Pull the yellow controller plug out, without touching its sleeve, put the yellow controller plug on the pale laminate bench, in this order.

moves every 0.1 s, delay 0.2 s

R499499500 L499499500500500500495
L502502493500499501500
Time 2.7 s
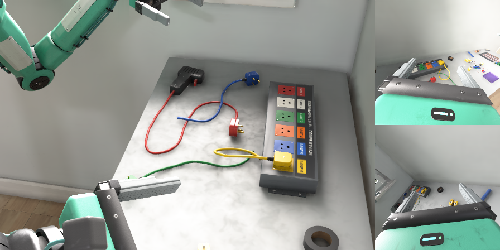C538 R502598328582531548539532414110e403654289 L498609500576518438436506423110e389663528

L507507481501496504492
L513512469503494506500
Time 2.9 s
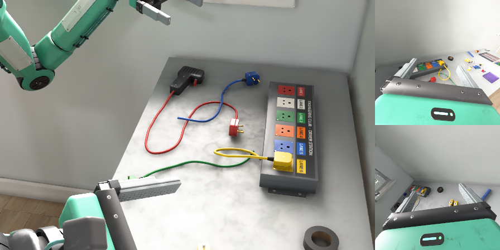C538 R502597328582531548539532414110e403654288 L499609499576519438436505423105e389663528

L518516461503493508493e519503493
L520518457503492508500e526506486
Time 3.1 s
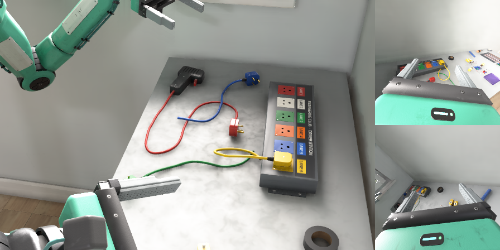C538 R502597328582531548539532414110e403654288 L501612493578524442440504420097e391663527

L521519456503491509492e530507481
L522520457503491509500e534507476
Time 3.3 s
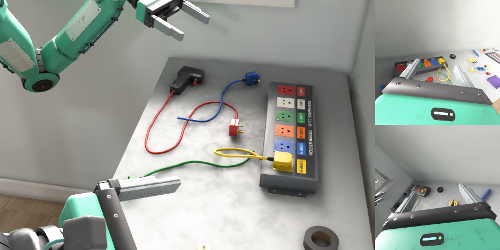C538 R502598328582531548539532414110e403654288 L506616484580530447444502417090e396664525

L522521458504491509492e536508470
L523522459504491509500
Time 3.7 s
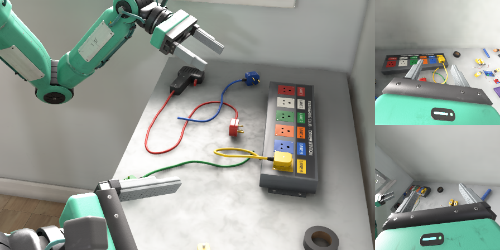C538 R502598328582531548539532414110e403654288 L516625466581543460456500410074e410667512

L526525463503491509494
L528527465503491509500e530497468
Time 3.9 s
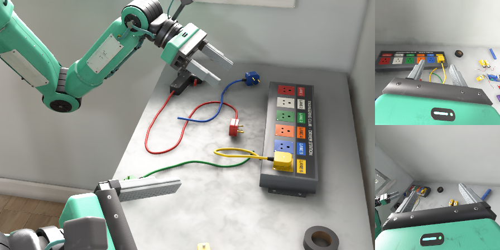C538 R502598328582531548539532414110e403654288 L522631457580550466462499408066e417668504

L529528466503492509500e539478509
L530530472503492509500e548461537
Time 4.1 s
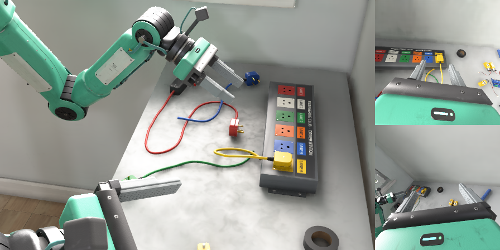C538 R502598328582531548539532414110e403654288 L527635451579554471467498406060e420668500

L530532481503492509500e547458532
L527528488502494507500e535470513
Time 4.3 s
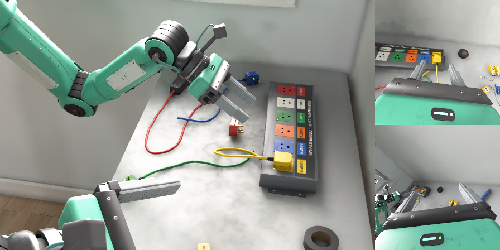C538 R502598328582531548539532414110e403654288 L535643442576561479474499403060e433660504

R498499500 L521521492501497504500e521483502
L513513496e510493499
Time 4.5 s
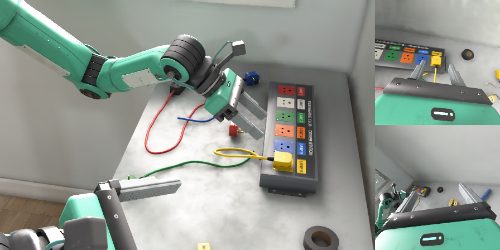C538 R502597328582531548539532414110e403654288 L540648440574565484479500402060e438656507

Le504497500
hold
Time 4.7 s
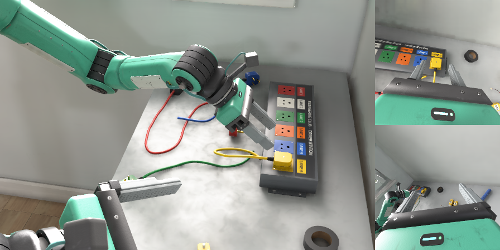C538 R502598328582531549539532414110e403654288 L545652438573566486481500402060e443652507

hold
L499499500500500500500
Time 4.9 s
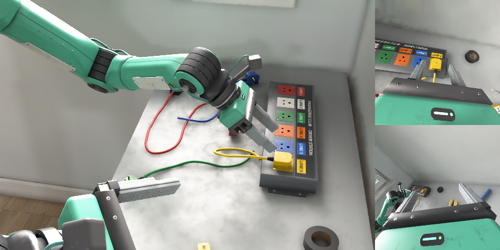C538 R502598328582531549539532414110e403654288 L545652438573566485480500402060e444652507

hold
L500501500
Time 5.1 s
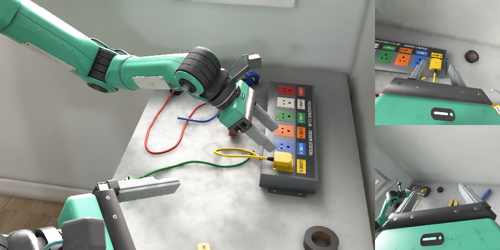C538 R502598328582531548539532414110e403654288 L545652438573566485480500402060e444652507

L502508500e502497502
L505515499e504494504
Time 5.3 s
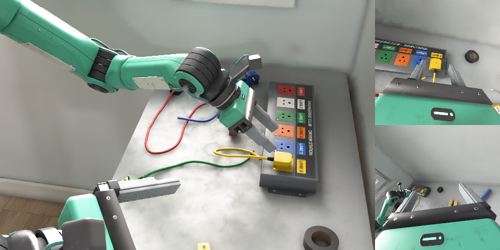C538 R502598328582531548539532414110e403654288 L545653438573566485480500402060e444652507

L509520499500499500500e506492504
L510521498e507492503
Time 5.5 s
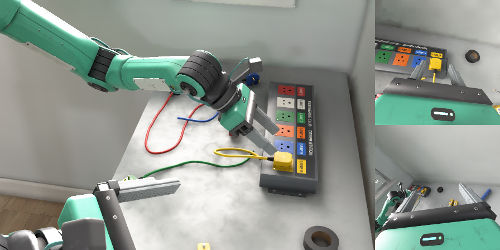C538 R502597328582531549539532414110e403654288 L546655438573567485480500402060e444651508

L510520498e507494501
L510516498e507495498
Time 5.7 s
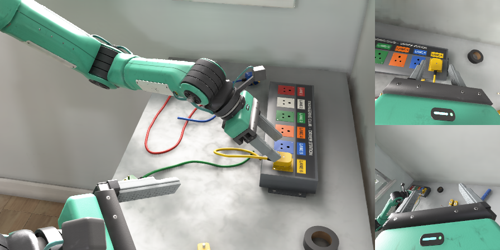C538 R502598328582531548539532414110e402654288 L549661437573567486481500402060e445649509

L508511498e506497497
L505507499e504498497
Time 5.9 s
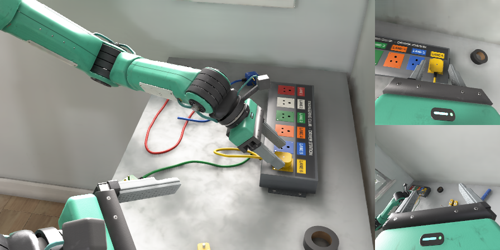C538 R502598328582531549539532414110e403654288 L551665437573567486481500402060e447648509

L502504500
L500500500
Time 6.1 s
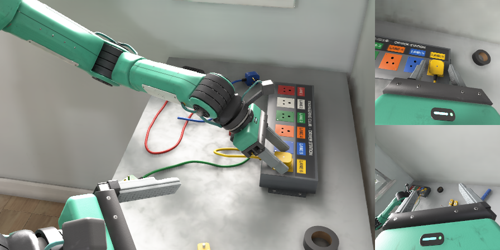C538 R502598328582531548539532414110e403654288 L553666436573566486481500402060e447648509

hold
L499499500500500500460
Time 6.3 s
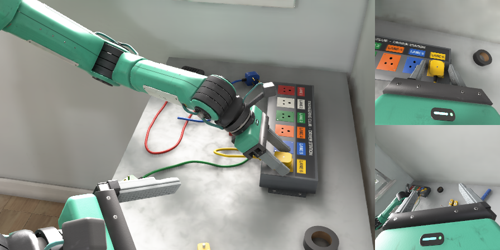C538 R502598328582531548539532414110e403654288 L553667436573566486481500402060e447648509

L499499501500500500460
L499499501500500500460
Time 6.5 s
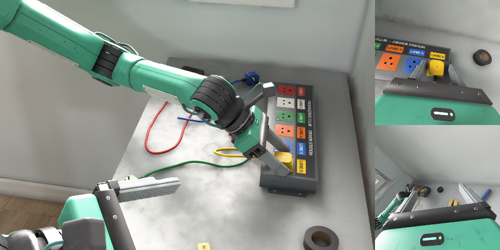C538 R502598328582531548539532414110e403654288 L553667436573567486481500402052e447648509

L499499499500500500465
hold
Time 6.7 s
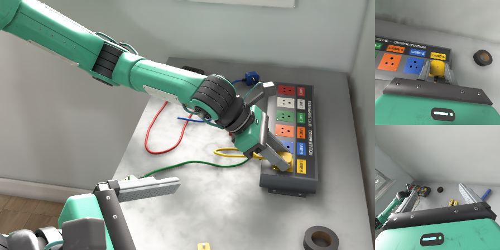C538 R502598328582531549539532414110e403654288 L553667437573566486481500402034e447648509

hold
L499495499
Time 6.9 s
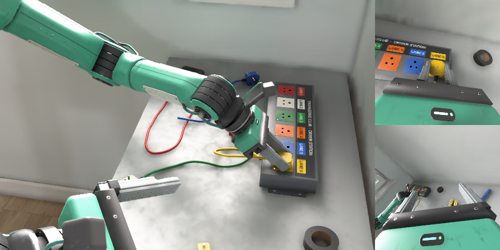C538 R502598328582531549539532414110e403654288 L553667437573567487482501402034e447648509

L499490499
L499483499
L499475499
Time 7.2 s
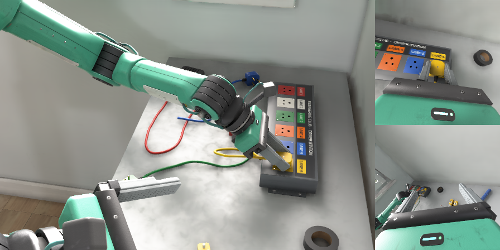C538 R502598328582531548539532414110e403654288 L553667437573567487482501402034e448647509

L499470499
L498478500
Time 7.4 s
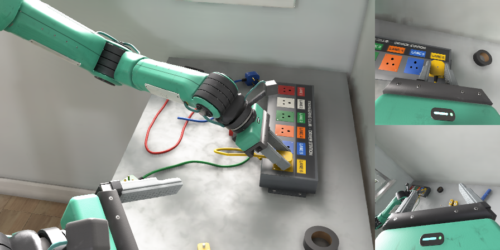C538 R502598328582531549539532414110e403654288 L553662437573567487482501402034e449646509

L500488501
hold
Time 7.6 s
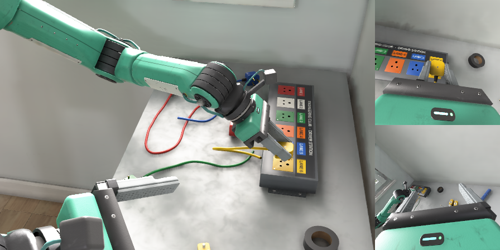C538 R502597328582531548539532414110e402654288 L553657436573566486481500402036e450645509

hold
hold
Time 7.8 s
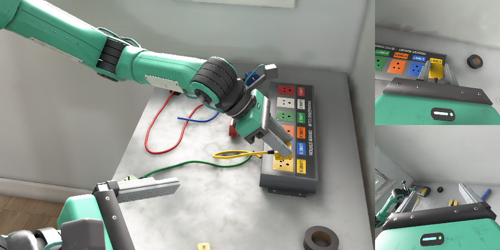C538 R502598328582531549539532414110e403654288 L553656436573567486482500402019e451644509

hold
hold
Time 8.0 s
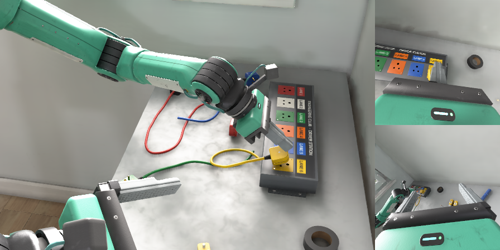C538 R502598328582531549539532414110e403654288 L553656436573567486482500402000e451644509

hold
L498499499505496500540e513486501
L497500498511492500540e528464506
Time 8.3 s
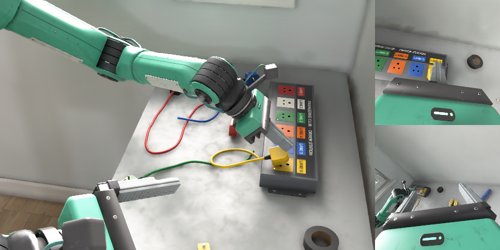C538 R502598328582531549539532414110e403654288 L553656436573567486482500402000e451644509

L498499500514490499540e536451505
L498500502514490500531e533453498
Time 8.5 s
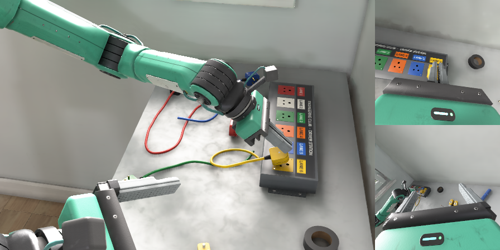C538 R502598328582531548539532414110e403654288 L553656435574567495487508401025e456638510

L498499501514490500500e528463488
L497498501513491500500e523472482
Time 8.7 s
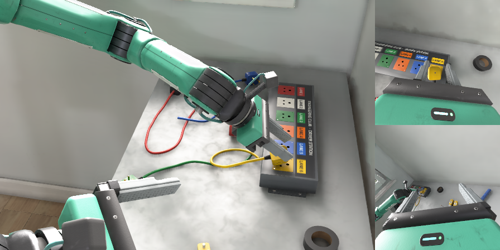C538 R502598328582531548539532414110e403654288 L553656436575566508495518402056e463628510

L498498500508494500500
hold
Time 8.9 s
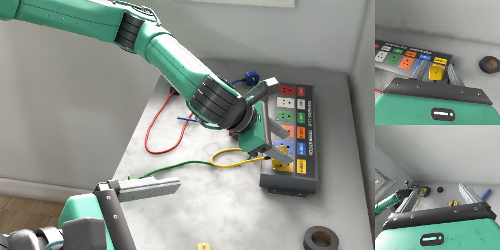C538 R502598328582531548539532414110e403654288 L552656436574564520502528404056e468621507

L498500501
hold
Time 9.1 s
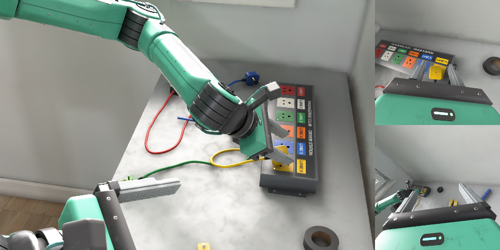C538 R502598328582531549539532414110e402654288 L552656436573564523504530405056e469621506

L499501501
L499508503e501498501
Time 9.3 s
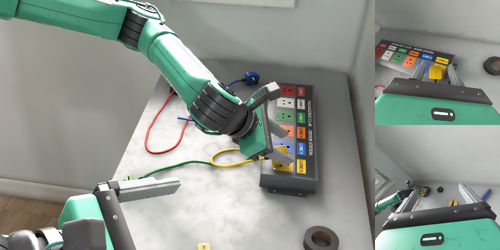C538 R502598328582531549539532414110e402654288 L552656436573564523504530405056e469621506

L498517506e500498504
L497519507e499499504
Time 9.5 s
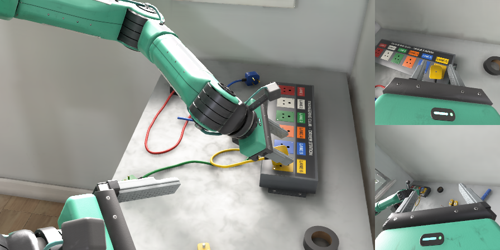C538 R502598328582531548539532414110e402654288 L552658436573564523503530405056e469620506

L497515506e499499503
L498507504
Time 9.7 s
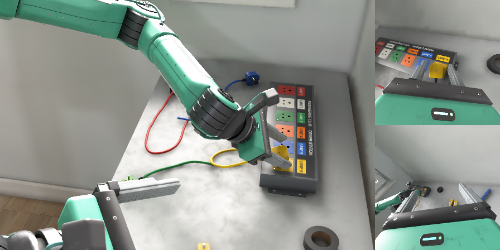C538 R502598328582531548539532414110e403654288 L552662437573564523504530405056e468620507

hold
L499500500
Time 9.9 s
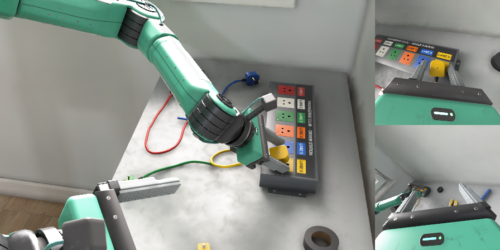C538 R502598328582531548539532414110e403654288 L551664438573564523504530405056e468620508

L499500500500500500460
L499500500500500500460
L499500501500500500460
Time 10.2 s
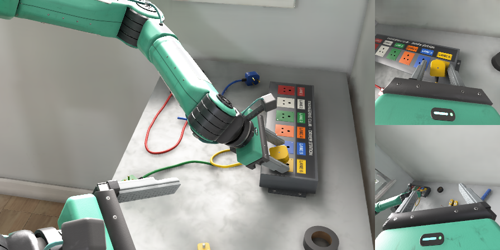C538 R502598328582531549539532414110e403654288 L551664438573564523504530405056e468620508

L499499501500500500490
L499499501500500500490
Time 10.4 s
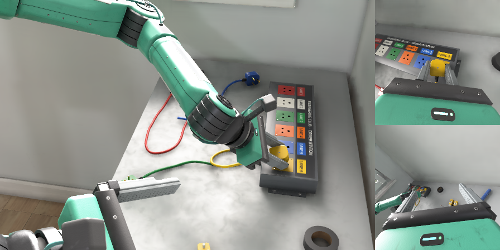C538 R502598328582531549539532414110e403654288 L551664438573564523504530405035e468620508

L499499500500500500490
hold
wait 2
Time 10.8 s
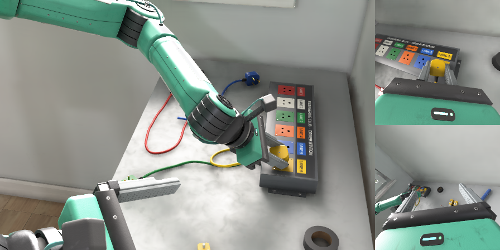C538 R502598328582531549539532414110e403654288 L551664438573564523504530405035e468620508

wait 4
L499498501
hold
L499498501
hold
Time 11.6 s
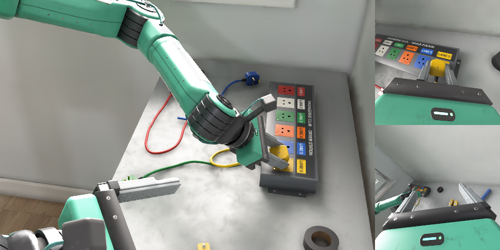C538 R502598328582531549539532414110e403654288 L551664438573564523504530405035e468620508

hold
L499494501e503494500
L499488501e505488501
L499482501e507481502
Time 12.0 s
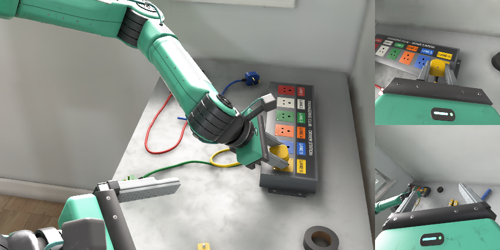C538 R502598328582531549539532414110e403654288 L551664438573564523504530405035e469619508

L499480501e508478502
L499486501e506484501
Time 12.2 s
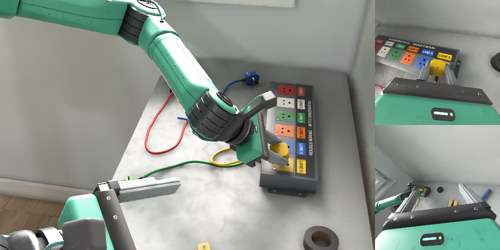C538 R502598328582531549539532414110e402654288 L551661438573564523504530405035e470615509

hold
L499498501
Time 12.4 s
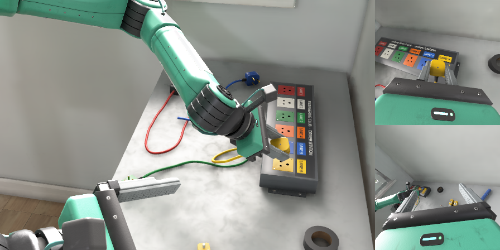C538 R502598328582531549539532414110e402654288 L551657438574564523504530405035e471611510

hold
hold
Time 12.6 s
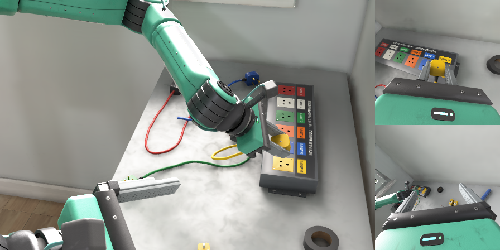C538 R502598328582531549539532414110e403654288 L551656438573564523504530405035e471611510

hold
L495499488497503501500
L490499474493507502500
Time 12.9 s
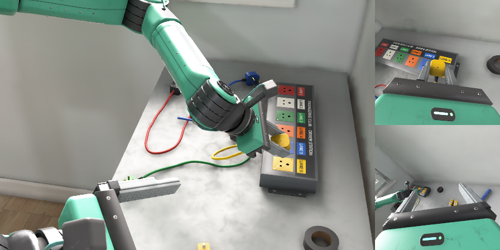C538 R502598328582531549539532414110e403654288 L551656438573564523504530405035e471611510

L486499461490511503500
L483501453488513503500
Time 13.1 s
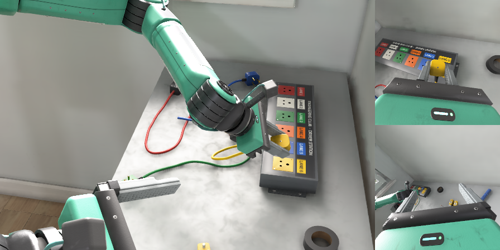C538 R502598328582531548539532414110e403654288 L550656435573565519500527404035e471612509

L482505450487513503500
L483511453488513503500
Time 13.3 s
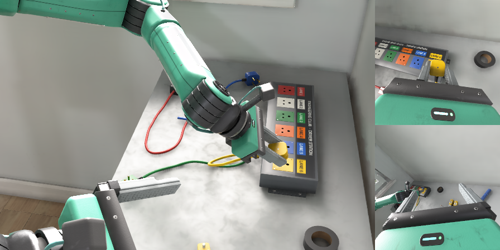C538 R502598328582531549539532414110e403654288 L547656426573568507491520402035e471613507

L485520461489512503500e498513491
L488526470491509503500
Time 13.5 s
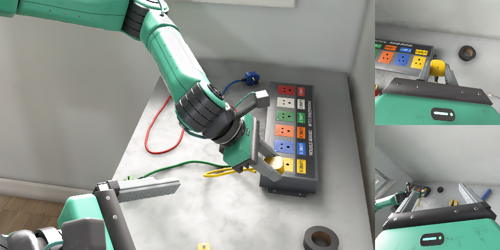C538 R502598328582531549539532414110e403654288 L544658418572569497484513402035e471615506

L492528482495505502500
L495525492
